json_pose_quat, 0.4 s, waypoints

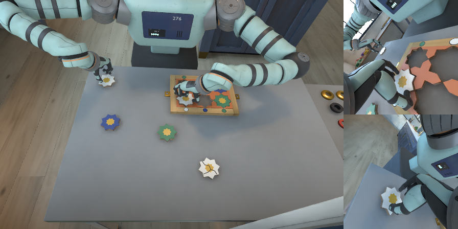R 271 -237 893, 0 0 -100, -87 50 0, 25, tips 13 13 104, 13 65 105, 5 36 63. L 362 79 880, 0 0 -100, 42 91 0, 33, tips 13 -9 92, 13 -70 92, 5 -38 53. Base. Camera 843 -25 1482, -56 7 -83, 1 100 7
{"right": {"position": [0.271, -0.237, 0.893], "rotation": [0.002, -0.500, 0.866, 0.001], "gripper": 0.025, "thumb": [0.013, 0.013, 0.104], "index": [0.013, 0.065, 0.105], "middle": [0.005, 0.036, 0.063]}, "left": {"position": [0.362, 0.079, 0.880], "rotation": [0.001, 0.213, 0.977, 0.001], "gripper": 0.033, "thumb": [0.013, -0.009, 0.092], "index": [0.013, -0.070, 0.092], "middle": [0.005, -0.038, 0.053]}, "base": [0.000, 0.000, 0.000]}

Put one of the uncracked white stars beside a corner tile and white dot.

{"right": {"middle": [0.005, 0.036, 0.062]}, "left": {"position": [0.362, 0.079, 0.882], "gripper": 0.035, "thumb": [0.014, -0.006, 0.094], "index": [0.013, -0.072, 0.095]}}
